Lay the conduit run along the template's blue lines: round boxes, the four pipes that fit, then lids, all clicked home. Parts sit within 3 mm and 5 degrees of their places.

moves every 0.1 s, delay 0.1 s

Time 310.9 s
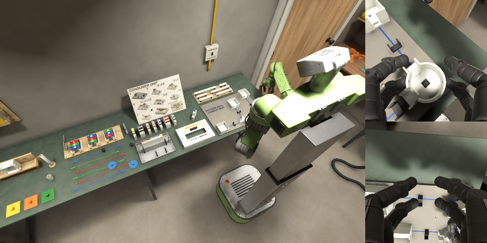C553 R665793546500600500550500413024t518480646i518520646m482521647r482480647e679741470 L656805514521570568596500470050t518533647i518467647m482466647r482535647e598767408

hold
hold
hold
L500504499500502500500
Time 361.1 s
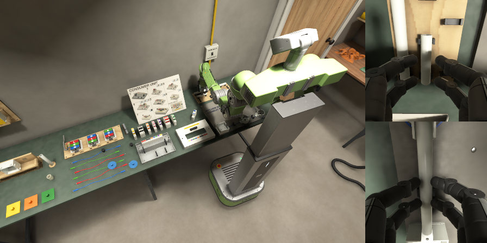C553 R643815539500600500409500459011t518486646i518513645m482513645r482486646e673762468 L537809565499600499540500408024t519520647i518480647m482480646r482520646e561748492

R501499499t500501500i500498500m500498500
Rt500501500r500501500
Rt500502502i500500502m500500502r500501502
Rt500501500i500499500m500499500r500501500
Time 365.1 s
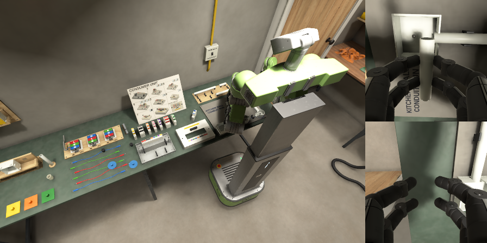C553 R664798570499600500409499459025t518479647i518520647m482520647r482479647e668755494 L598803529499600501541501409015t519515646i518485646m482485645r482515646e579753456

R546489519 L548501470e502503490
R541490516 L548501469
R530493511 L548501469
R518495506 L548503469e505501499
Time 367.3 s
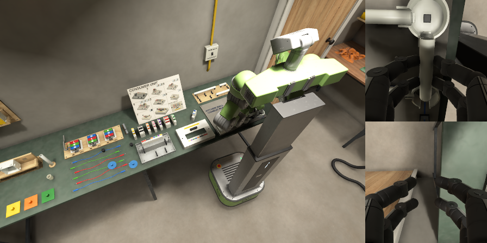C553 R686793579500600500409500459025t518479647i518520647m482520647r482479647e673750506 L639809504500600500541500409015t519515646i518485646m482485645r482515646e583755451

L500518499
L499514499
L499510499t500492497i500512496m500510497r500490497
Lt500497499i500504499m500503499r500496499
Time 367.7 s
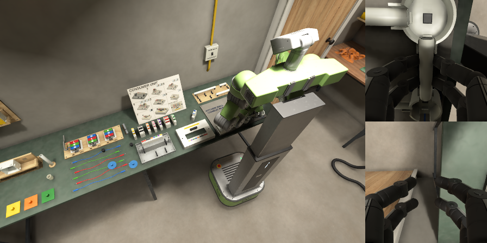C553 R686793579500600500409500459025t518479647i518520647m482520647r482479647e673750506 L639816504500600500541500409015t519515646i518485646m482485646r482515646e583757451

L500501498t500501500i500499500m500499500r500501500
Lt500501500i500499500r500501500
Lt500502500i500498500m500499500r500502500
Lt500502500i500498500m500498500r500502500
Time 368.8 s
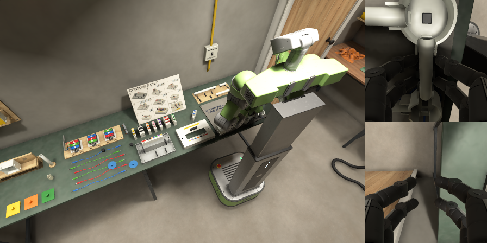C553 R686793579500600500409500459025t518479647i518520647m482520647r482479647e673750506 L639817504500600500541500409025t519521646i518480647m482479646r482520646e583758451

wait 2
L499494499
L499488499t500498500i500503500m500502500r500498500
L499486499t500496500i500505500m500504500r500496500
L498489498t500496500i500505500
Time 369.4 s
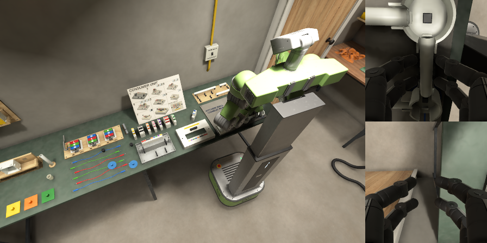C553 R686793579500600500409500459025t518479647i518520647m482520647r482479647e673750506 L639815504500600500541500409025t519521646i518480647m482479646r482521646e583757451

L499493499t500496500i500505500m500504500r500496500
L500496499t500496500i500505500m500504500r500496500
Lt500496500i500505500m500504500r500496500
Lt500496500i500505500m500504500r500496500
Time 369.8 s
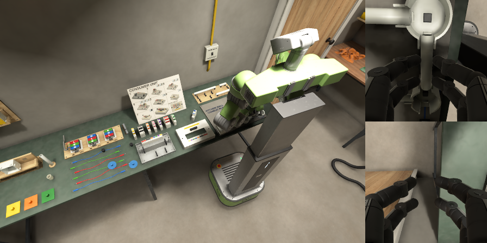C553 R686793579500600500409500459025t518479647i518520647m482520647r482479647e673750506 L638812504500600500541500409014t519515646i518486647m482484646r482516646e583756451

Lt500496500i500505499m500504500r500496500
Lt500496500i500505499m500504500r500496500
L499500499t500496500i500505500m500504500r500496500
L499501499t500496500i500504500m500504500r500496500
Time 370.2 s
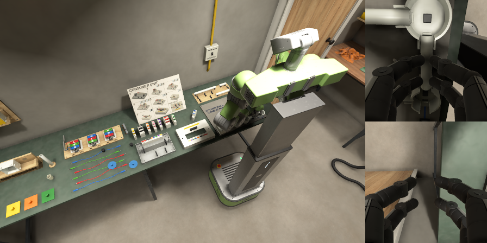C553 R686793579500600500409500459025t518479647i518520647m482520647r482479647e673750506 L639811504500600500541500409003t519511646i518491646m482488646r482512646e583756451

L499503498t500496500i500503500m500504500r500496500
L500505498t500496500m500504500r500496500
L500506499t500498500i500501500m500502500r500498500
L499507499t500496498i500507497m500505498r500495498
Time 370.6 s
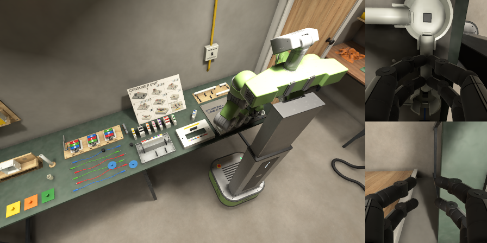C553 R686793579500600500409500459025t518479647i518520647m482520647r482479647e673750506 L639813504500600500541500409000t519507647i518493647m482493646r482508647e583756451

L499509498500499500500
L499512498t500494498i500509497m500507497r500492497
L499513498t500494498i500510497m500508497r500491497
L499515498
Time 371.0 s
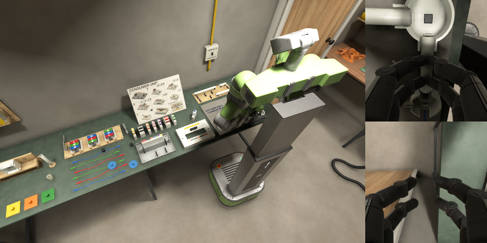C553 R686793579500600500409500459025t518479647i518520647m482520647r482479647e673750506 L639813504500600501542501409000t519506647i518494646m482493646r482508646e583756451

Lt500494497
hold
hold
L499511498
L499507498m500507497
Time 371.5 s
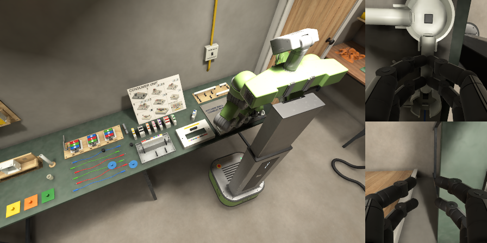C553 R686793579500600500409500459025t518479647i518520647m482520647r482479647e673750506 L639813504500600501542501409000t519506647i518494646m482494646r482508646e583756451

L499504498t500499498i500504498m500502498r500496498
L499501499t500508500i500493500m500493500r500505500
Lt500513500i500486500m500485501r500511500
L500502499t500512501i500485501r500513501
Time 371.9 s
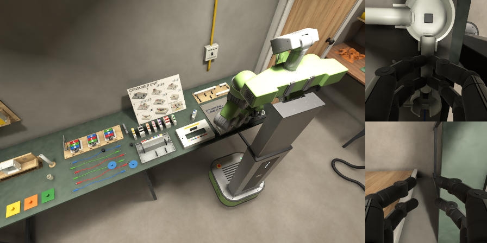C553 R686793579500600500409500459025t518479647i518520647m482520647r482479647e673750506 L638813504500600500542500409002t519510646i518493646m482492645r482510646e583756451

L500503498m500490501r500509501
L499504498t500503500
L499506498r500501500
L499507498
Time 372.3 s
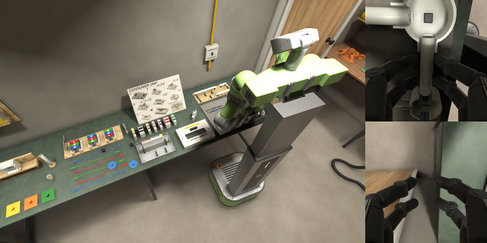C553 R686793579500600500409500459025t518479647i518520647m482520647r482479647e673750506 L638815504500600500542500409024t519520647i518480647m482480647r482520647e583757451

L500506498
L499504498
hold
hold
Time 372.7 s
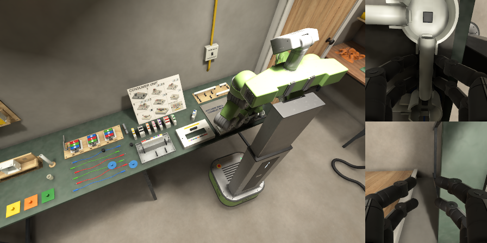C553 R686793579500600500409500459025t518479647i518520647m482520647r482479647e673750506 L638818504500600500542500409025t519520647i518479647m482480647r482520647e583758451

L500500499
Lt500497500i500503500m500503500r500497500
Lt500495500i500505500m500505500r500495500
Li500505500r500495500
Lt500495500i500505500m500505500r500495500
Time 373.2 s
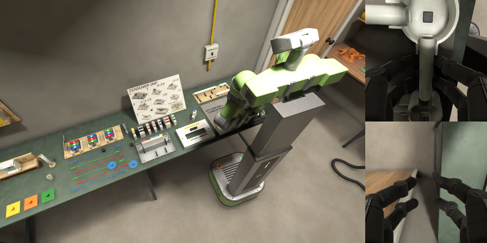C553 R686793579500600500409500459025t518479647i518520647m482520647r482479647e673750506 L639818504500600500542500409019t519517647i518482647m482482647r482517647e583758451

Lt500501500i500506500m500501500r500499500
Lt500497499i500505498m500505498r500495498
Lt500496498i500505497m500506497r500494497
L499498499m500505498r500494498
L499497499i500504498
L500495499
L500493499
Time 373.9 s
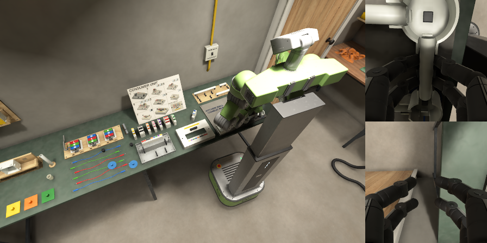C553 R686793579500600500409500459025t518479647i518520647m482520647r482479647e673750506 L638817504500600500542500409016t519516647i518484646m482484646r482516647e583758451

L499492499
L499492499
hold
Li500503500m500503500r500497499
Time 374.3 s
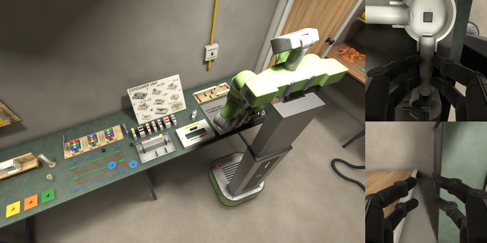C553 R686793579500600500409500459025t518479647i518520647m482520647r482479647e673750506 L638815504500600500542500409011t519514646i518487645m482487646r482513646e583756451

Lt500499500i500502500m500502500
hold
L500499498
L500496498t500501500i500498500m500499500r500501500
L499493499t500505501i500494501m500494501r500506501
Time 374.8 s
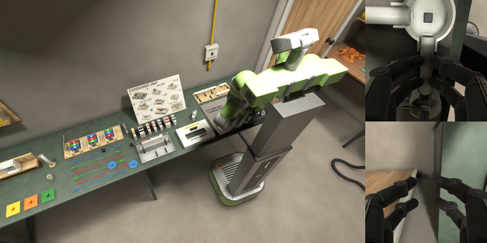C553 R686793579500600500409500459025t518479647i518520647m482520647r482479647e673750506 L639814504500600500542500409007t519512645i518489645m482489645r482511645e583756451

L499490499t500508501i500491501m500491501r500509501
R498499499500499500500 L499489499i500492501r500508501
R489500498500496500500 L499487499
R478502498500491500500 L495485501500498499500e498498499
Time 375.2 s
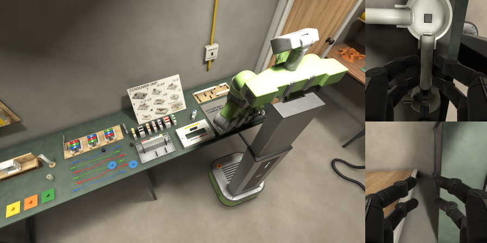C553 R686793579500600500409500458025t518479647i518520647m482520647r482479647e673750506 L638811504500600500542500409021t519519646i518482646m482482646r482518646e583755451

R464504498500484500500 L482485507502493497500
R452505498501478500500 L468488514503488496500t500501500i500499500m500499500r500501500
R446505497501475500500 L458490520503483495500
R445506497500475500500 L453492522504481494500
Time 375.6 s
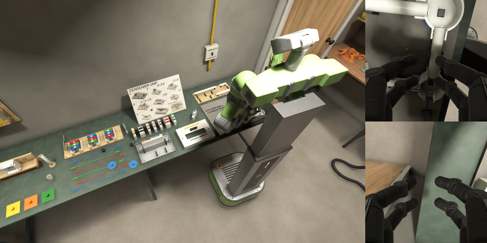C553 R672795579500600500421500439025t518479647i518520647m482520647r482479647e669751504 L631805508504600503550500414025t519520646i518480646m482480646r482520646e580754448

R446506498500476501500 L452492523505480494500
R446506498500476501500 L452493523506480495500
R447506498500475501500 L452494524506480495500
R447506498500475501500 L452495524507480496500
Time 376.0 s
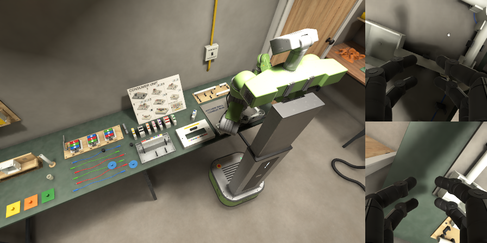C553 R648798578501600500448500415025t518479647i518520647m482520647r482479647e663752505 L611801518511599511573499432026t519521646i518479646m482479646r482521647e575754441

R447506498501475501500e491500504 L452495523507480497500e502507494
R447506498501475501500e482486506 L452495523508480497500e503509498
R446506498500476501500e480485509 L452494524508480497500
R446506498500476501500 L452494524508480498500
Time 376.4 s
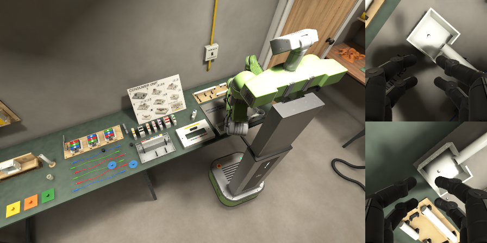C553 R625801577501600500483500401025t518479647i518520647m482520647r482479647e656750508 L590799528513596524590499456026t519521646i518479646m482479646r482521647e576757438

R447508498500476501500 L453495524508479499500
R448508499501476501500 L453495524508479499500
R452509499501477501500 L453495524509480499500
R458508498501480501500 L453495524509480500500
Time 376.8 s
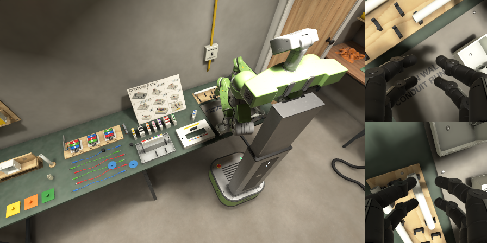C553 R602805576501600500519499402025t518479647i518520647m482520647r482479647e645747513 L569797539506592538599499485026t519521646i518479646m482479646r482521647e577759442

R471507499500486501500 L454495525508479501500
R484507499500492501500 L455494524508480502500
R494504500 L458494523508481502500
L463495521507483502500
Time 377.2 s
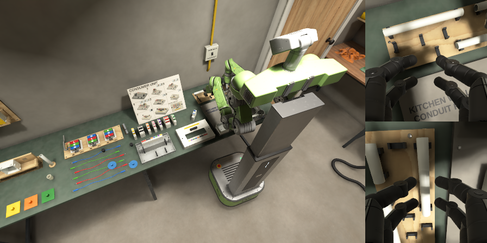C553 R588808576501600499541499409025t518479647i518520647m482520647r482479647e637746516 L548795550494587548599499515026t519521646i518479646m482479646r482521647e575760448

L474496515505487502500
L484498509504492502500
L493499504
L499498502501499501500
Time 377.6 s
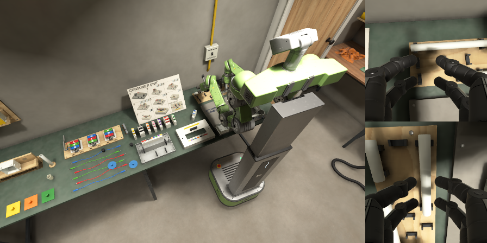C553 R588809576500600500541500409025t518479647i518520647m482520647r482479647e637746516 L535793556482583552594499533026t519521646i518479646m482479646r482521647e573761453

hold
hold
hold
hold
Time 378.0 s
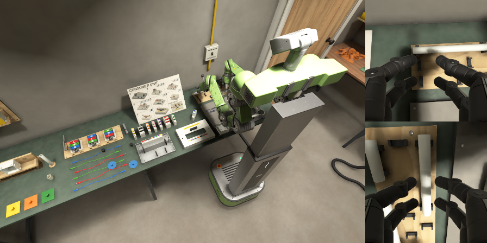C553 R588809576500600500541500409025t518479647i518520647m482520647r482479647e637746516 L535793557481583553594500534026t519521646i518479646m482479646r482521647e573761454

L502500499
R502500500
L502499499
hold
hold
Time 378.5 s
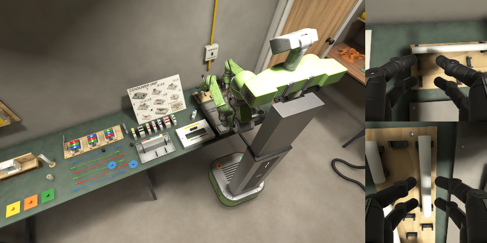C553 R588809576500600500541500409025t518479647i518520647m482520647r482479647e637746517 L535793557481583553594500534026t519521646i518479646m482479646r482521647e573761454

hold
R501505499
R500511499501499500500
R500515499
R500517499
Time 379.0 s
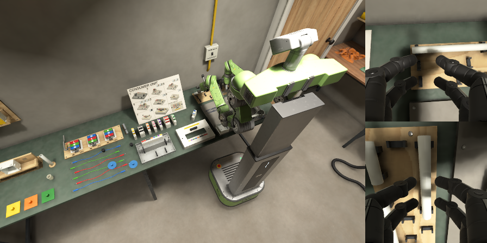C553 R588811576500600500541500409025t518479647i518520647m482520647r482479647e637747516 L535793557481583553594500534026t519521646i518479646m482479646r482521647e573761454

R500515499
R501512499t500503500i500497500m500497500r500503500
R501508499t500506500i500495500m500495500r500505500
R501504499m500495500
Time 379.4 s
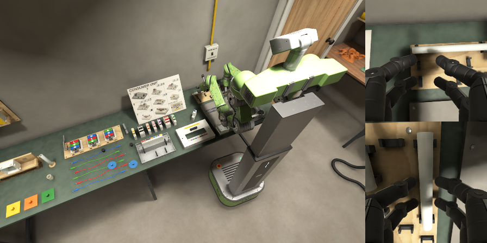C553 R588818576500600500542500409025t518480647i518520647m482520647r482480647e637750516 L535793557481583553594500534026t519521646i518479646m482479646r482521647e573761454

Rt500502500i500498500m500498500r500502500
Rt500504498i500494498m500494498r500506498
Rt500508496i500488495m500488495r500512495
Rt500512495i500483493m500483493r500516493
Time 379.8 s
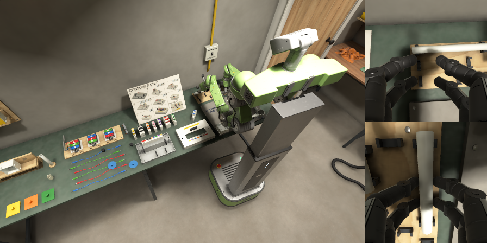C553 R588819576500600501542501409017t518484647i518517647m482517647r482483647e637750516 L535793557481583553594500534026t519521646i518479646m482479646r482521647e573761454

R501498499
R501490499
R501480496i500485494
R502473482
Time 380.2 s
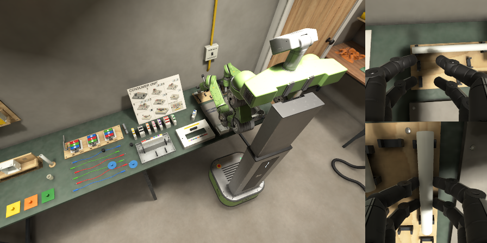C553 R588817576500600501542500409015t518485646i518516646m482515646r482485646e637750516 L535793557481583553594500534026t519521646i518479646m482479646r482521647e573761454

R504471466
R506477454
R506484448e518500467 Le500501501
R506490446
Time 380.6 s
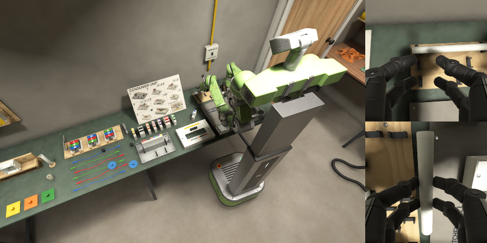C553 R590806561500600501542501409015t518485646i518516646m482515646r482485646e642750507 L535793557481583553594500534026t519521646i518479646m482479646r482521647e573761454

R506494445
R506497445
R506498445
R506499445
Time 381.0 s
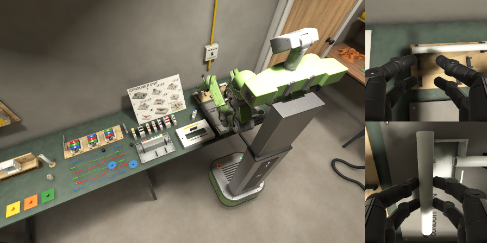C553 R592803538500600502542502409015t518485646i518516646m482515646r482485646e652751492 L535793557481583553594500534026t519521646i518479646m482479646r482521647e573761454

R506499444e522507478
R506500444e522507481
R507501444498500500500e523505484
R506501444e522504488 Le500496500
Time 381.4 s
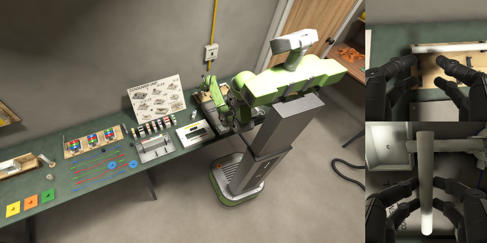C553 R595803514500600501542501409015t518485646i518516646m482515646r482485646e662754482 L535793557481583553594500534026t519521646i518479646m482479646r482521647e573762454

R506502445
R506505448
R505508455
R504509469
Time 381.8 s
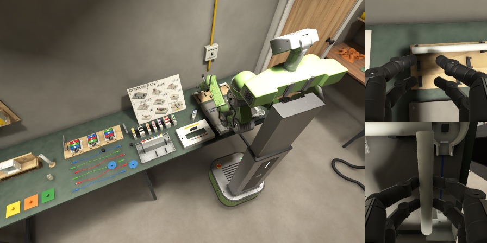C553 R597805492500600501542501409015t518485646i518516646m482515646r482485646e671756478 L535793557481583553594500534026t519521646i518479646m482479646r482521647e573761454

R503509482
R501506492
hold
hold
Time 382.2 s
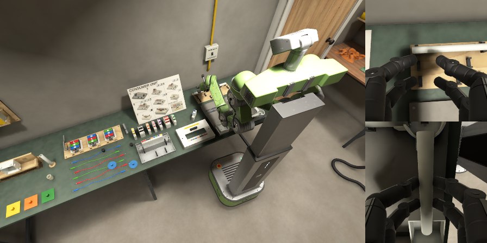C553 R598808486500600500542500409015t518485646i518516646m482515646r482485646e674758478 L535793557481583553594500534026t519521646i518479646m482479646r482521647e573761454

hold
R501507499
R502514499500500499500
R502518499
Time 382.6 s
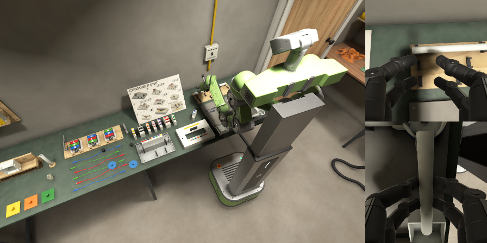C553 R598810486500600500542500409015t518485646i518516646m482515646r482485646e674759478 L535793557481583553594500534026t519521646i518479646m482479646r482521647e573761454

R501518500
R500514499
R500509499t500508497i500489496m500488495r500511496
R501505499t500503499i500496499m500496499r500504499
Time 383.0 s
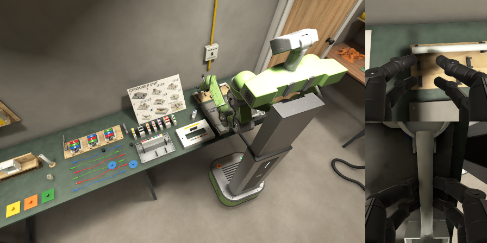C553 R598817486501600500542499409014t518485646i518515646m482515646r482485646e674761478 L535793557481583553594500534026t519521646i518479646m482479646r482521647e573761454

Rt500499500i500501500m500501500r500499500
Rt500499500i500501500m500501500r500499500
Rt500498500i500502500m500502500r500498500
Rt500498500i500502500m500502500r500498500
Rt500498500i500502500m500503500r500498500
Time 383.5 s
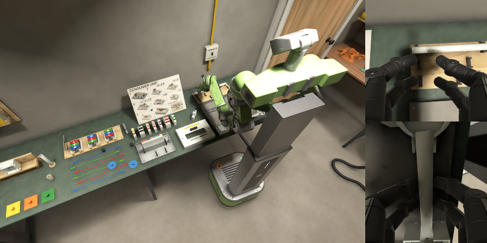C553 R598817486501600500542499409018t518483646i518517646m482517646r482482646e674762478 L535793557481583553594500534026t519521646i518479646m482479646r482521647e573761454

Rm500502500
Rt500498500i500502500m500502500
Rr500499500
Rm500501500r500499500
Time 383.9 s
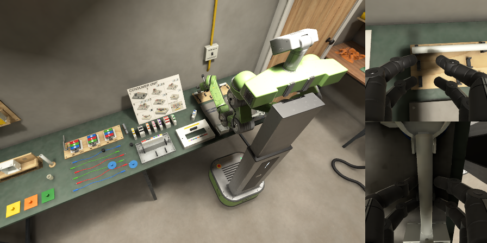C553 R598817486501600500542499409022t518481646i518519646m482519646r482481646e674762478 L535793557481583553594500534026t519521646i518479646m482479646r482521647e573761454

Rt500499500m500501500
Rr500499500
R500498499
R500494499
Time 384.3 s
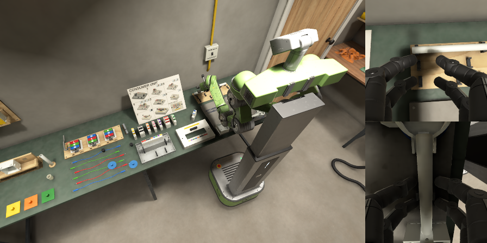C553 R598817486501600500542499409025t518479646i518520646m482521646r482480646e674762478 L535793557481583553594500534026t519521646i518479646m482479646r482521647e573761454

R500489499t500502500i500499500m500497500r500502500
R500487499500500501500t500505500i500496500m500495500r500504500
R499488499
R500492500t500504500m500495500r500504500
